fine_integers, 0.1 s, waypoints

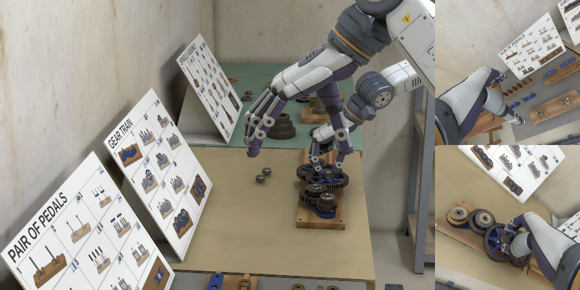R 389 -436 85, -1 0 -100, 100 0 -1, 17, tips 14 31 124, 23 63 126, 6 63 125, -10 42 56, -22 42 51. L 440 337 417, 0 0 -100, -100 0 0, 96, tips 15 12 123, 21 -106 124, 4 -106 125, -13 -107 122, -28 -104 102. Base. Camera 422 1222 727, 13 -93 -33, -99 -14 -2
38880,-43563,8488,-22167,-22186,52,1739,1445,3068,12432,2346,6325,12572,584,6291,12550,-1003,4232,5592,-2192,4157,5105,44049,33697,41715,22218,-22200,-19,9600,1508,1201,12308,2107,-10566,12423,401,-10619,12530,-1251,-10691,12154,-2811,-10437,10222,0,0,0

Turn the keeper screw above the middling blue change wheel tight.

38868,-43517,8481,-27423,-15235,75,302,1717,4153,12141,2253,5715,12351,603,5731,12358,-1015,4253,5578,-2098,4021,5208,44061,33673,41737,22215,-22203,0,9600,1508,1201,12308,2107,-10566,12423,401,-10619,12530,-1251,-10691,12154,-2811,-10437,10222,23,33,0
